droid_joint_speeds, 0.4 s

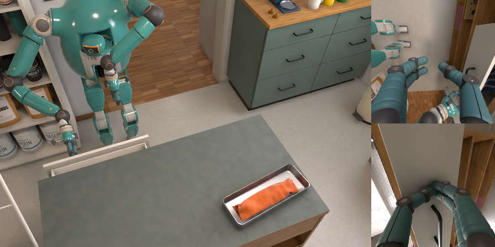R joints 39 50 -59 93 -16 -44 -90, 594 -256 775, 89 2 -46, -46 -1 -89, 0, tips 0 -2 143, 12 5 146, -12 6 146. L joints 117 35 -110 109 -82 55 90, 392 20 904, 8 0 -100, 100 -1 8, 20, tips 0 19 145, 12 -18 147, -12 -18 146. Torso joints 481. Base. Camera 1640 -43 2101, -62 22 -76, 34 94 -1

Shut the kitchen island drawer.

[0.13, -0.13, 0.00, -0.33, -0.01, 0.18, 0.01, 1.00, 0.000, 0.000, 0.000, 0.000, 0.000, 0.000, 0.000, 0.000, 0.000, 0.00, 0.00, 0.00, 0.00, 0.00, 0.00, 0.00, 0.84, 0.000, 0.000, 0.000, 0.000, 0.000, 0.000, 0.000, 0.000, 0.000, 0.000, 0.000, 0.000, 0.000]
